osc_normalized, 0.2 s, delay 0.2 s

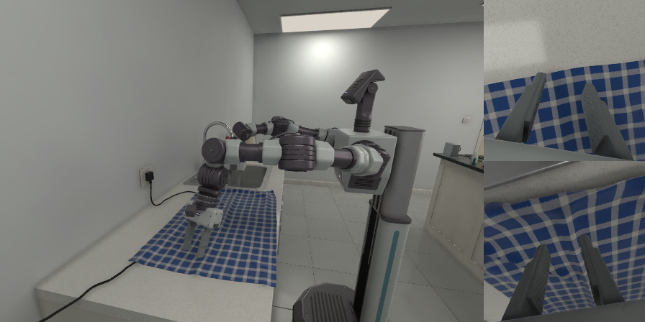R 633 -6 961, 0 20 -98, -100 0 -1, 38. L 615 547 970, 16 38 -91, 93 -38 1, 46. Camera 367 1038 1387, 20 -94 -26, -98 -21 1

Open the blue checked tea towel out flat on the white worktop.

[-0.002, 0.006, -0.040, 0.000, 0.000, 0.000, 0.27, 0.000, 0.000, 0.000, 0.000, 0.000, 0.000, 0.11]
